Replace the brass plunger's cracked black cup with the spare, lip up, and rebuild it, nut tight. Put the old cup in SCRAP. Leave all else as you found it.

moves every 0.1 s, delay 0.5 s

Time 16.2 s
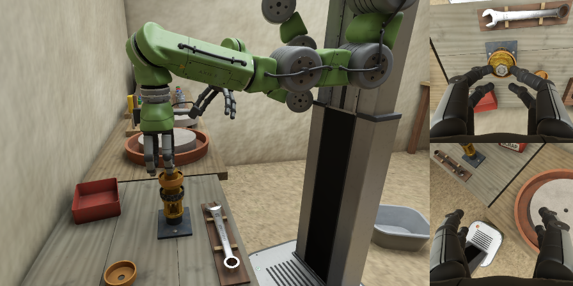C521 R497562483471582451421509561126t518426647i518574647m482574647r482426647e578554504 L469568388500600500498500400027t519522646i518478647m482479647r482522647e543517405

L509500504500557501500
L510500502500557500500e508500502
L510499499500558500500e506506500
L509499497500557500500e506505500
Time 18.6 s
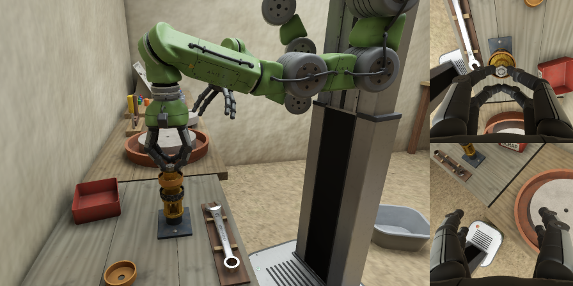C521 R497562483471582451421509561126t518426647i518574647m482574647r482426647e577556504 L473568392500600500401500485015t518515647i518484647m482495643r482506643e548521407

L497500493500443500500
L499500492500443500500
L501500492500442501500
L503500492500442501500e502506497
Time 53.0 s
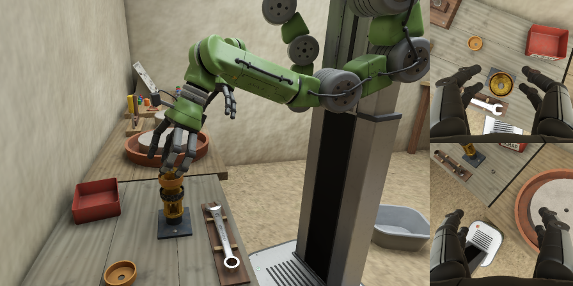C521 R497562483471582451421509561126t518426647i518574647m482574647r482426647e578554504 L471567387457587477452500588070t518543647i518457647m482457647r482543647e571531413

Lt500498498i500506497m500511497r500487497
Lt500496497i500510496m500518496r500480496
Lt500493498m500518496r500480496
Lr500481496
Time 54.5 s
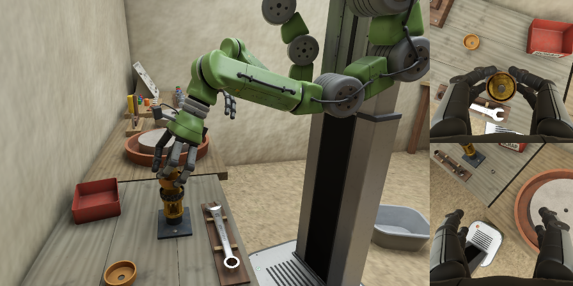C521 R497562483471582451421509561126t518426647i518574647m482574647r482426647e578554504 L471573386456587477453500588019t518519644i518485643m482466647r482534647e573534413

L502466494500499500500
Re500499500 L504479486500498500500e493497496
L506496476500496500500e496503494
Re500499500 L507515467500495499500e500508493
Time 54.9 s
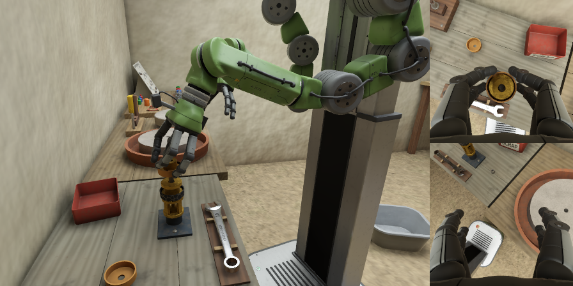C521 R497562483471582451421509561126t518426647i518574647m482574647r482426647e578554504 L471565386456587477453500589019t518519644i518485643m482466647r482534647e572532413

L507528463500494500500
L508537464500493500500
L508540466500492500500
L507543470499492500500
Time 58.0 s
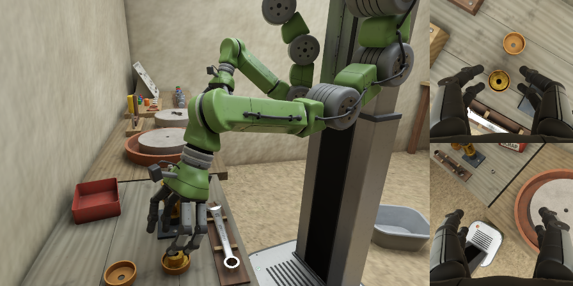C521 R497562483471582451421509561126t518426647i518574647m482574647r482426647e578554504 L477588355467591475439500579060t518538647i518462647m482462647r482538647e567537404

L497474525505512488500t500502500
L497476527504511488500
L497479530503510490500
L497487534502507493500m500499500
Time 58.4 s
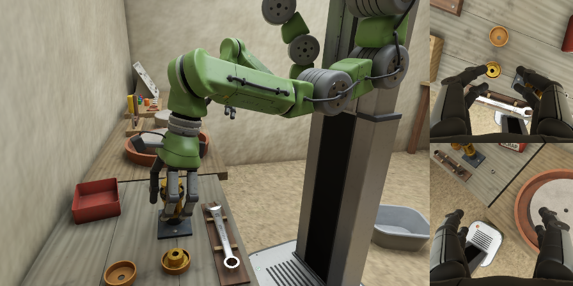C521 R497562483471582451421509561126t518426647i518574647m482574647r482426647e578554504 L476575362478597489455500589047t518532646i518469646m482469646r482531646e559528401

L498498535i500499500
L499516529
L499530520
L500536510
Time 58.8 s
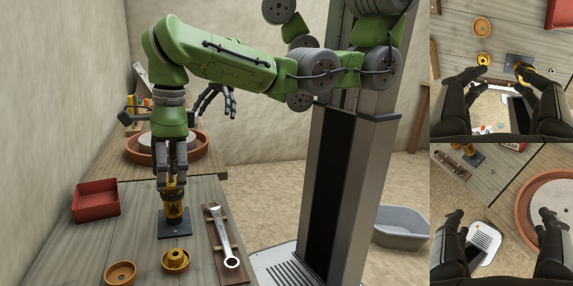C521 R497562483471582451421509561126t518426647i518574647m482574647r482426647e578554504 L475566371492600497469500595050t518533647i518468647m482467647r482533647e550517400

L500531503t500497500i500503500m500503500r500497500
L501523500t500492500i500509500m500508500r500491500
L501514500t500497500i500502500m500502500r500498500
L502507500t500493499i500511498m500511498r500489498
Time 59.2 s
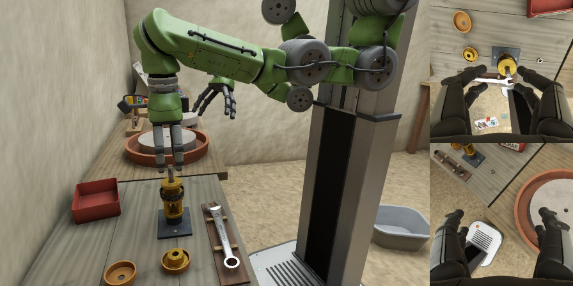C521 R497562483471582451421509561126t518426647i518574647m482574647r482426647e578554504 L474564386500600499477501597052t518534646i518466647m482466647r482534647e548515405

Lt500498500i500502500m500502500r500498500
L501499500t500496500i500505500m500505500r500495500
Lt500496501i500499501m500503501r500501501
Lt500496499i500507498m500507498r500493498
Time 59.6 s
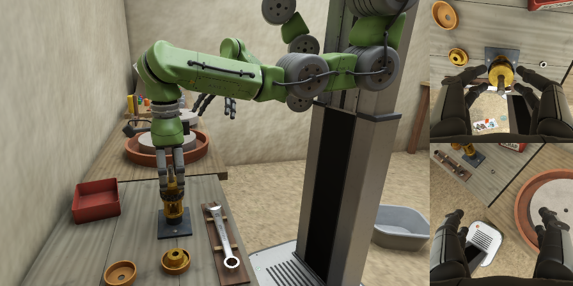C521 R497562483471582451421509561126t518426647i518574647m482574647r482426647e578554504 L474577388500600500477500597047t518531646i518469647m482469647r482531647e548521406

Lt500488496i500520493m500519493r500480493
L501495501t500481492i500530487m500529487r500469487
L501487501i500527489m500527489r500472489
L501477500i500525490m500524490r500474489
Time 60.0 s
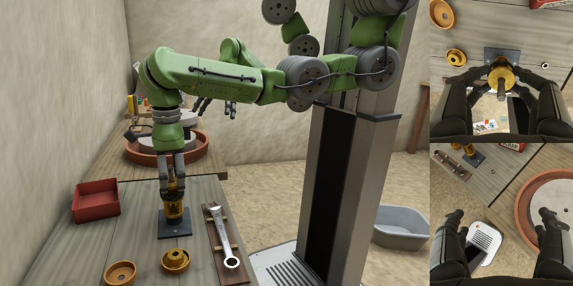C521 R497562483471582451421509561126t518426647i518574647m482574647r482426647e578554504 L474579388500600500477500597036t518526646i518474646m482474646r482526647e549522406

L501469500t499485494i500524491m500523491r500475490e498482499
Re499501500 L501465500i500523491m500522491r500476490e497479499
L501464500t499486495m500521492r500477491
L500465501i500522492
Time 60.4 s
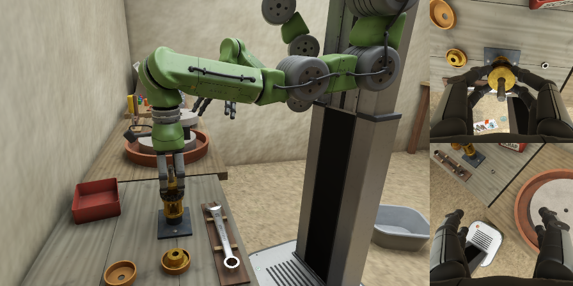C521 R497562483471582451421509561126t518426647i518574647m482574647r482426647e578554504 L474579388500600500477500597029t519523646i518478645m482478645r482523646e549522406

L499464501
L495472504
L488484507500501500500
L479500512500502500500
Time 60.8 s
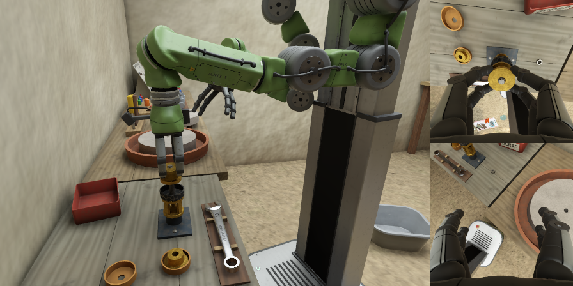C521 R497562483471582451421509561126t518426647i518574647m482574647r482426647e579553504 L474570388500600500477500597028t519522645i518478645m482479645r482522646e548516406

L472516515500503500500
L470530517500503500500
L471538515500503501500
L475542514500503501500
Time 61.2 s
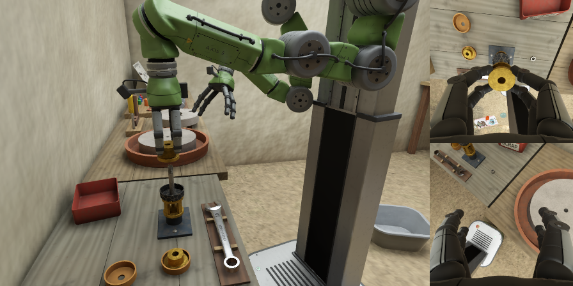C521 R497562483471582451421509561126t518426647i518574647m482574647r482426647e578554504 L473555388500600500477500597029t519522645i518478645m482479645r482522646e546509406

L480545511500504501500
L485547509500504502500
L489549507501504502500
L493546505
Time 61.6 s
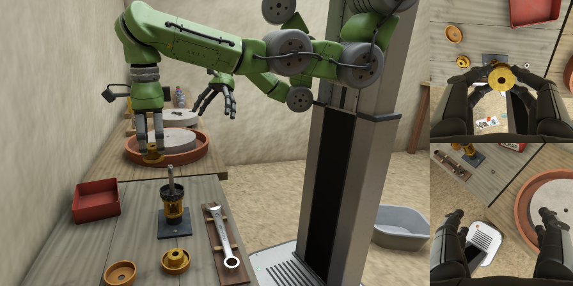C521 R497562483471582451421509561126t518426647i518574647m482574647r482426647e578554504 L462561394501600500480500598029t519522645i518478645m482479645r482522646e537509407

L497539502500502501500
L499531501t500493498i500511497m500511497r500488497
L501521501t500501500i500501500m500501500r500499500
L502511500i500499500m500499500r500501500
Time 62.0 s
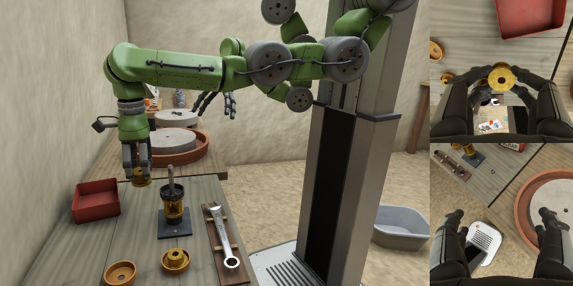C521 R497562483471582451421509561126t518426647i518574647m482574647r482426647e578554504 L452580399501600500485501599029t519522645i518478645m482479645r482522646e529515409

L501502500t500501500i500499500m500499500r500501500
Lt500501500i500498500m500498500r500501500
Lt500502500i500498500m500498500r500502500
Lt499506500i500494500m500493500r500506500
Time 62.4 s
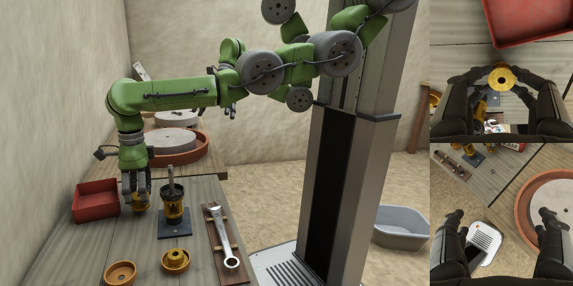C521 R497562483471582451421509561126t518426647i518574647m482574647r482426647e578554504 L450597400501600500489500599029t519523645i518478646m482478645r482522646e525519409

Lt499508500i500493500m500492500r500508500
Lt499505500i500495500m500494500r500505500
Lm500498500
hold
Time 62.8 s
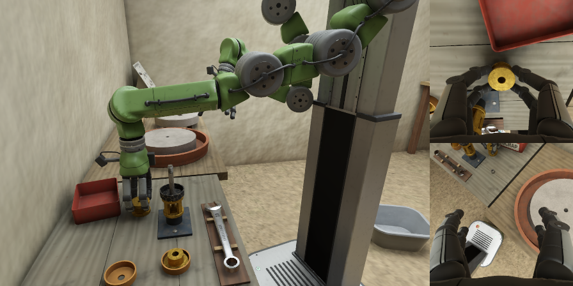C521 R497562483471582451421509561126t518426647i518574647m482574647r482426647e578554504 L450600400500600500489500599034t519525646i518475646m482476646r482525646e525520409

hold
hold
L501497500t500504500i500495500m500495500r500505500
L501490500t500510500i500489500m500489500r500511500
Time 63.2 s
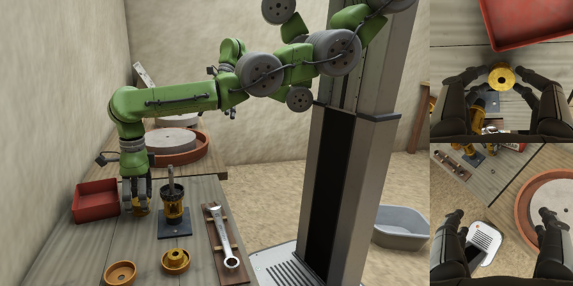C521 R497562483471582451421509561126t518426647i518574647m482574647r482426647e578554504 L450600400500600500489500599047t518532646i518469646m482469646r482531647e525520409

L502480499t500510501r500511500
L505468498
L508460496m500496500
L512455494500499501500i500498500
L515456491500497504500
L517463490499494508500
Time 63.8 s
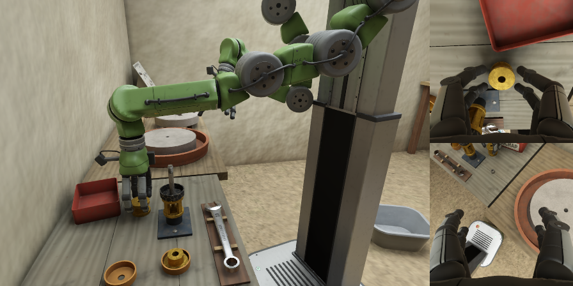C521 R497562483471582451421509561126t518426647i518574647m482574647r482426647e578554504 L450599400500600500489500599051t518534646i518467646m482467646r482533647e525520409

L518469490498492511500
L519473490497491513500
L520475489497490513500
L523480487496490513500e539513503
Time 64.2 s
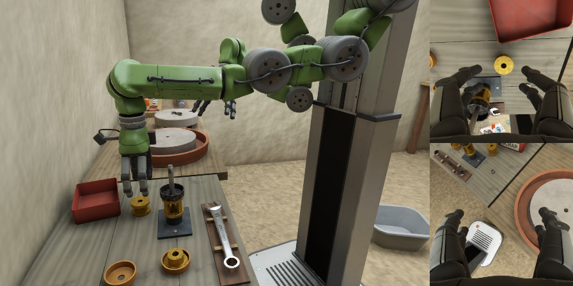C521 R497562483471582451421509561126t518426647i518574647m482574647r482426647e578554504 L452585399499600500489500599068t518543647i518458646m482458646r482543647e530518408

L524488486496491513500
L522502488495491513500
L519515490495491513500
L513526494495491512500
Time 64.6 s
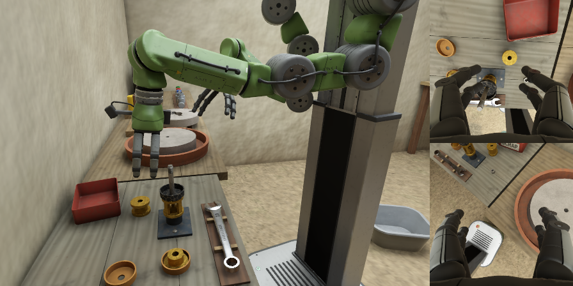C521 R497562483471582451421509561126t518426647i518574647m482574647r482426647e578554504 L459569394483599496478500598069t518543647i518457646m482457646r482543647e544522409

L508531497495491511500
L504532499496494508500
L502528500498497504500t500496500i500504500m500504500r500496500
L501521500499499502500t500495500i500505500m500505500r500495500
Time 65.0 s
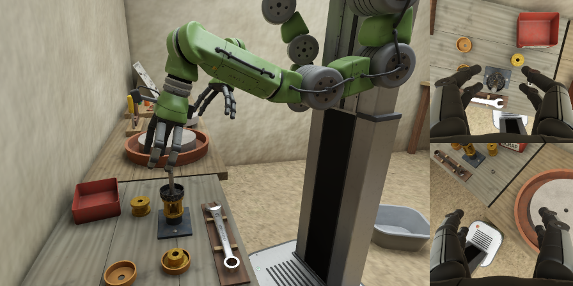C521 R497562483471582451421509561126t518426647i518574647m482574647r482426647e578554504 L468564389466593487465500594070t518543647i518457646m482457646r482543647e561530411

L501513501i500505500m500505500r500495500
Lt500495500i500505500m500505500r500495500
Lt500495500i500505500m500505500r500495500
L501499500i500505500m500505500r500495500
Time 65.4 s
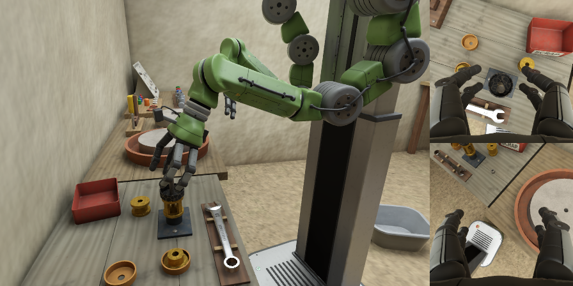C521 R497562483471582451421509561126t518426647i518574647m482574647r482426647e578554504 L471576387454586477455500589070t518543647i518457646m482457646r482543647e574539413

Lt500494499i500508499m500508499r500492499
Lt500487497i500518496m500519496r500481496
Lt500501500i500500501m500502500r500498500
L501497500t500504500i500496501m500502500r500498500
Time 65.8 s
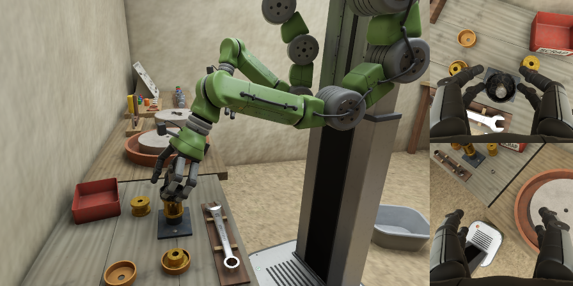C521 R497562483471582451421509561126t518426647i518574647m482574647r482426647e578554504 L471582387453585476454500589059t518537647i518462646m482462646r482538647e576542414

L501489500t500507501i500491502
L501479500m500503501
L500470500r500497500
L500466500
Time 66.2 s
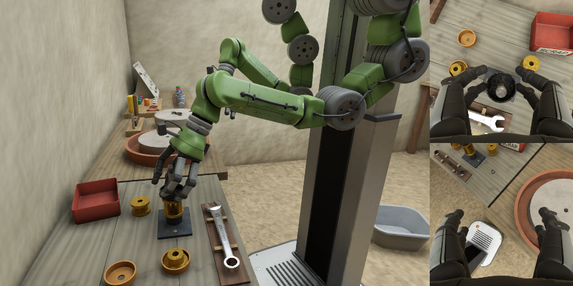C521 R497562483471582451421509561126t518426647i518574647m482574647r482426647e578554504 L471582387453585476454500589042t518529646i518471645m482466646r482534646e576542414

L501464500m500504499
L501466501r500496499
L501470501m500505499r500495499
L497478502
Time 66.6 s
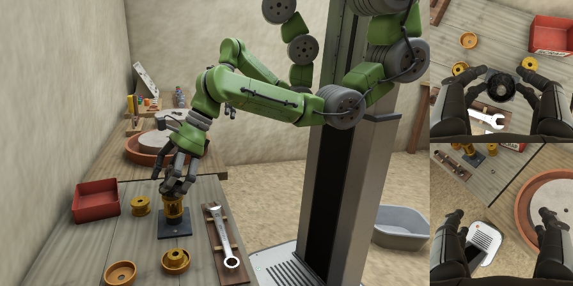C521 R497562483471582451421509561126t518426647i518574647m482574647r482426647e578554504 L471578387453585476454500589049t518533646i518468646m482465647r482535647e575541414

L487488505500501500500m500505499
L476499509r500495499
L464508514499503501500m500506499r500494499
L456514517499504502500
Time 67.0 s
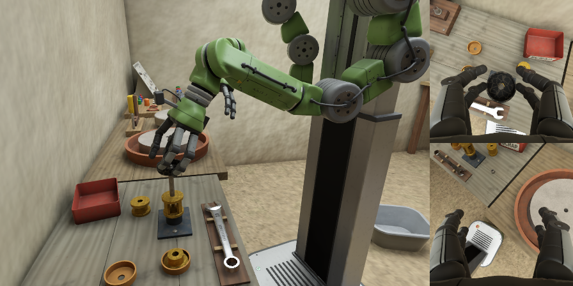C521 R497562483471582451421509561126t518426647i518574647m482574647r482426647e578554504 L471565387453585476454500589050t518533646i518467646m482465647r482535647e572536413

L452518519499505502500m500506499
L452520519500505502500
L453521519500506503500m500507499r500493499
L454522519499506503500
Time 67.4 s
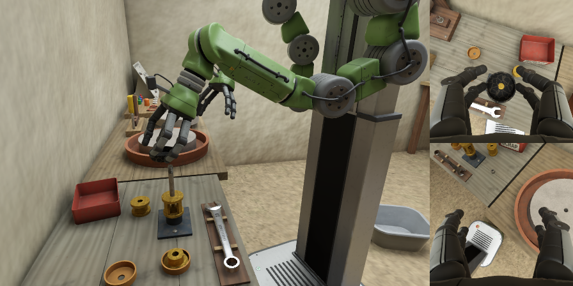C521 R497562483471582451421509561126t518426647i518574647m482574647r482426647e578554504 L466558389453585476455500589050t518533646i518467646m482466647r482535647e566533413

L455525519499506503500
L457527517500505503500m500507499
L461530516500504503500
L468530513500504503500r500492499
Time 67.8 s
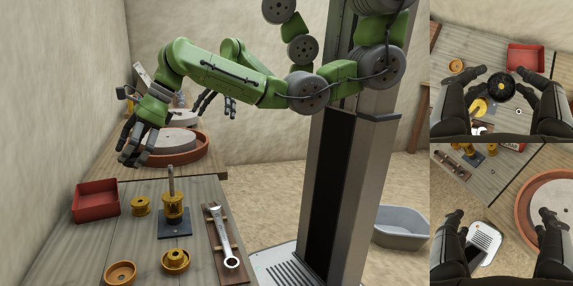C521 R497562483471582451421509561126t518426647i518574647m482574647r482426647e578554504 L446565396450584478460501592050t518533646i518467646m482466647r482534647e552532414

L482526508m500508498
L493518504m500508498
L500509501
L501502500m500508499r500491499
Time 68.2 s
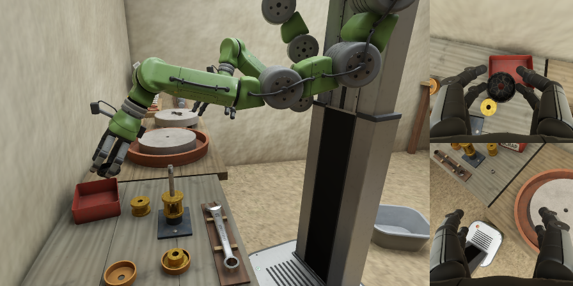C521 R497562483471582451421509561126t518426647i518574647m482574647r482426647e579554504 L427576403447582481467501594050t518533646i518467646m482466647r482534647e537528416

hold
hold
hold
Lr500491499
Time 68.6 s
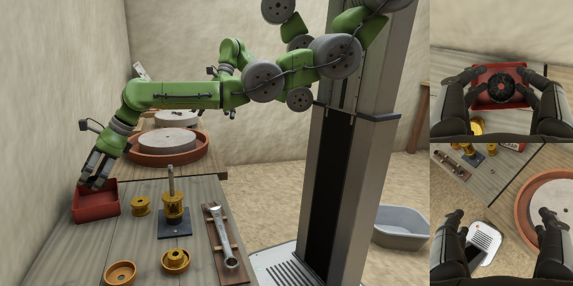C521 R497562483471582451421509561126t518426647i518574647m482574647r482426647e579554504 L417587407445581482470500595050t518533646i518467646m482466646r482534647e528525417

hold
L502503499m500509499
L502511497500500499500r500491499
L502520497
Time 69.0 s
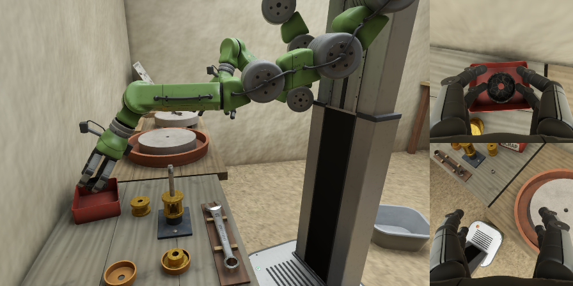C521 R497562483471582451421509561126t518426647i518574647m482574647r482426647e579554504 L417587407444581483470500596050t518533646i518467646m482466646r482534647e528525417

L501526498501500499500
L501526499t500506500i500494500m500503500r500497499
L501518500i500493500m500501500r500499499
L502510500i500494500m500501500r500500499
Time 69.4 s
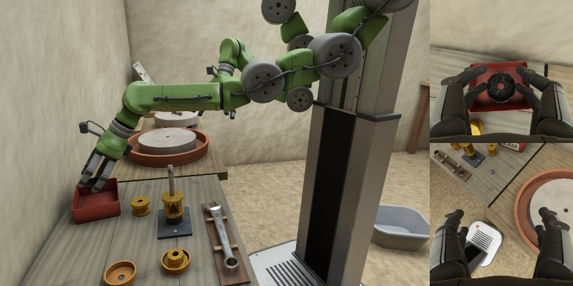C521 R497562483471582451421509561126t518426647i518574647m482574647r482426647e579554504 L417588407444581483470500596050t518533646i518467646m482466646r482534647e528525417

Lm500499500r500500499
Lr500501499
Lm500498499
Lr500502500
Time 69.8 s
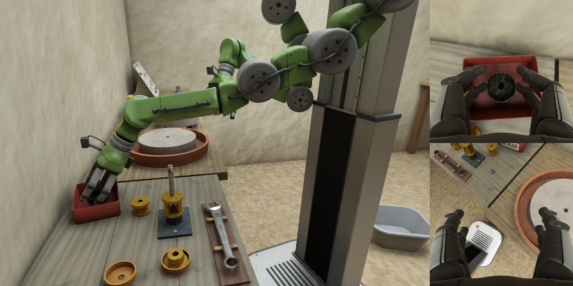C521 R497562483471582451421509561126t518426647i518574647m482574647r482426647e579554504 L417598406445582483470500596052t518534646i518466646m482466647r482534647e525525416

Lm500497499r500502500
Lm500497500r500503500
L501498499r500502500
Lr500502501
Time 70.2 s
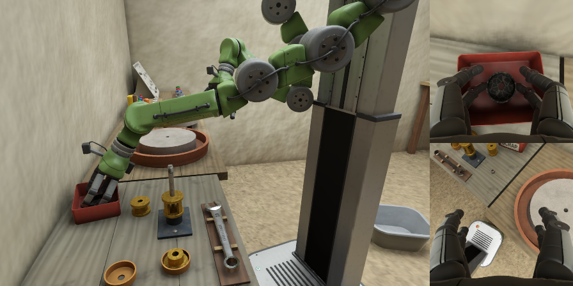C521 R497562483471582451421509561126t518426647i518574647m482574647r482426647e579554504 L417601406445582483470500596062t518539646i518461646m482464647r482536646e525525416

hold
hold
L501491500t500504500i500496500m500496500r500503500
L501481500r500503500
L502472500
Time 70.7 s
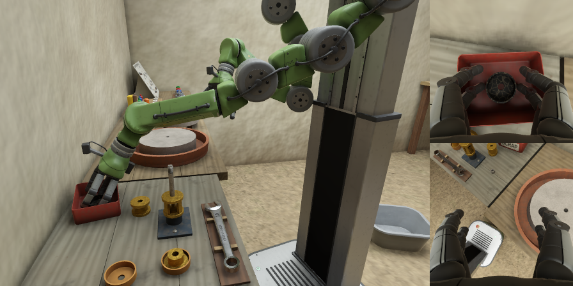C521 R497562483471582451421509561126t518426647i518574647m482574647r482426647e579554504 L417601406445582483470500596062t518539646i518461646m482461646r482538646e525524416

L503468498
L507470489500499500500
L512476479500497500500
L519484467500494499500
L524488458500492499500
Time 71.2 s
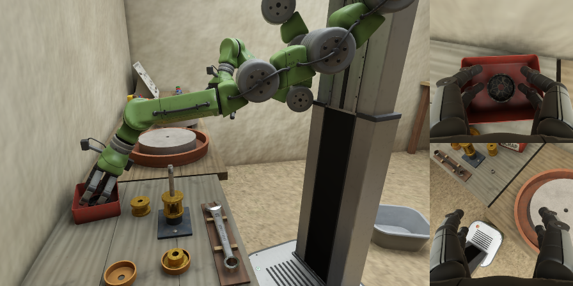C521 R497562483471582451421509561126t518426647i518574647m482574647r482426647e579554504 L417597406445582483470500596067t518541646i518458646m482459646r482541647e526525416

L527494454500490498500
L527497453501490498500
L526499453500490499500
L526501453500490499500
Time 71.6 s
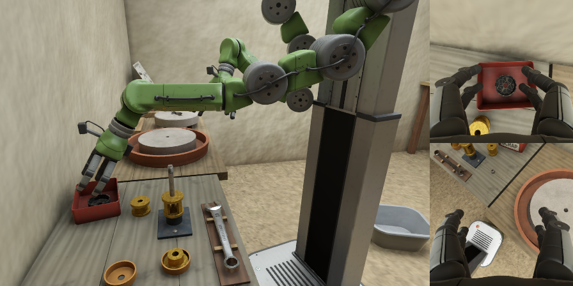C521 R497562483471582451421509561126t518426647i518574647m482574647r482426647e579554504 L419586402445582482469500595069t518542646i518457646m482457646r482542647e530526415

L527503453500490498500
L527504453501490498500
L526507454501490499500e510501486
Re498502501 L526510455500491499500e509499486
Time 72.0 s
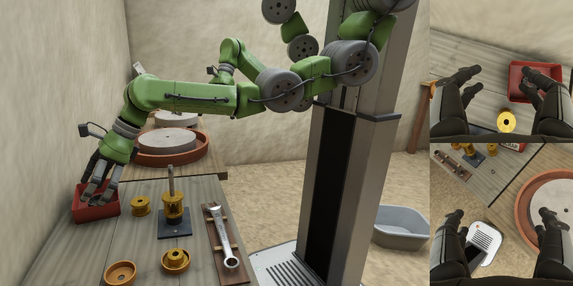C521 R497562483471582451421509561126t518426647i518574647m482574647r482426647e578554504 L428582386449583477458500591070t518543646i518457646m482457646r482542647e538530409

L523514460500492499500e507501487
L520517466500494499500e505504489
L512516479500496500500e502504493
L506514491e500503497
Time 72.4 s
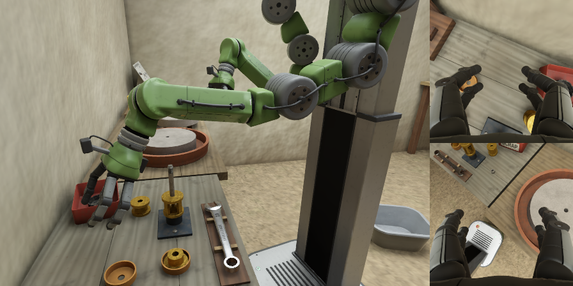C521 R497562483471582451421509561126t518426647i518574647m482574647r482426647e578554504 L441584364455584471445500583070t518543646i518457646m482457646r482542647e543532403

L502507498e499502499
Le499501500
L501499501
hold
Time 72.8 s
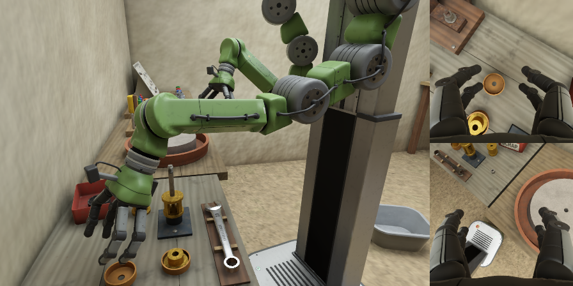C521 R497562483471582451421509561126t518426647i518574647m482574647r482426647e578554504 L449588348459585467436499577070t518543646i518457646m482457646r482542647e547533397

hold
hold
hold
hold
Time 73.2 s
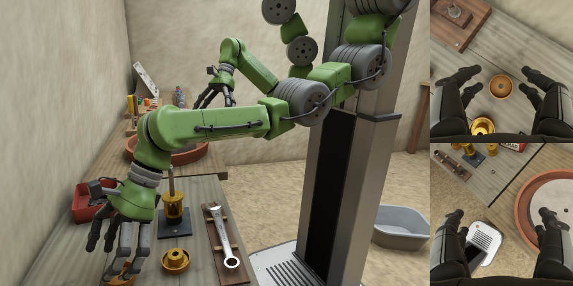C521 R497562483471582451421509561126t518426647i518574647m482574647r482426647e578555504 L452593344460585466434499576070t518543646i518457646m482457646r482542647e547534396

hold
L501500501
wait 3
L501504501
L502510502
L502515502
L501516501t500497500i500503500m500503500r500497500
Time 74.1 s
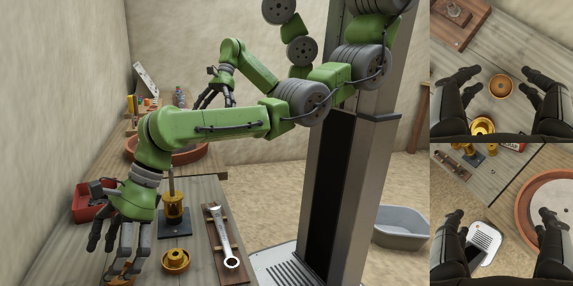C521 R497562483471582451421509561126t518426647i518574647m482574647r482426647e578555504 L452594344460585466435500576070t518543646i518457646m482457646r482542647e547534397

L501513500t500495500i500505500m500505500r500495500
L501509500i500505500
L501504500t500495500i500505500m500505500r500495500
Lt500495500i500505500m500505500r500495500
Li500505500m500505500r500495500
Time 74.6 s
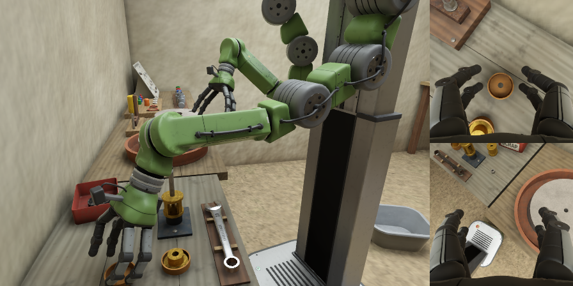C521 R497562483471582451421509561126t518426647i518574647m482574647r482426647e578555504 L452597344460585466435500576070t518543646i518457646m482457646r482542647e547535397

Lt500496500i500507500m500507500r500493499
Lt500488498i500518497m500519497r500481496
Lt500481495i500528492m500529492r500470491
Lt500502500i500497500m500501500r500499500
